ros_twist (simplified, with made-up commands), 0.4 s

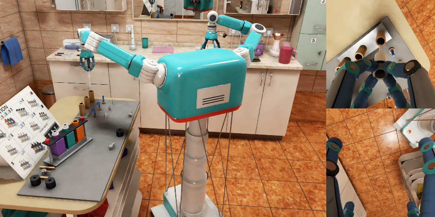R 391 -300 319, 0 0 -100, 0 100 0, 126, tips 0 -73 123, 72 0 123, 0 72 123, -72 0 123. L 555 479 249, 0 1 -100, 93 -37 0, 14, tips 0 13 122, 14 0 122, 0 -15 122, -14 0 123. Base. Camera -1194 751 868, 81 -36 -47, -41 -91 0

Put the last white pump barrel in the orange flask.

right_twist: {linear: {x: 0.000, y: 0.000, z: 0.000}, angular: {x: 0.00, y: 0.00, z: 0.00}}
right_gripper: {position: 0.126}
right_thumb: {thumb_x: 0.000, thumb_y: 0.000, thumb_z: 0.000}
right_index: {index_x: 0.000, index_y: 0.000, index_z: 0.000}
right_middle: {middle_x: 0.000, middle_y: 0.000, middle_z: 0.000}
right_ring: {ring_x: 0.000, ring_y: 0.000, ring_z: 0.000}
left_twist: {linear: {x: 0.000, y: 0.000, z: 0.000}, angular: {x: 0.00, y: 0.00, z: 0.00}}
left_gripper: {position: 0.000}
left_thumb: {thumb_x: 0.000, thumb_y: 0.000, thumb_z: 0.000}
left_index: {index_x: 0.000, index_y: 0.000, index_z: 0.000}
left_middle: {middle_x: 0.000, middle_y: 0.000, middle_z: 0.000}
left_ring: {ring_x: 0.000, ring_y: 0.000, ring_z: 0.000}
cmd_vel: {linear: {x: -0.002, y: -0.005}, angular: {z: 0.082}}
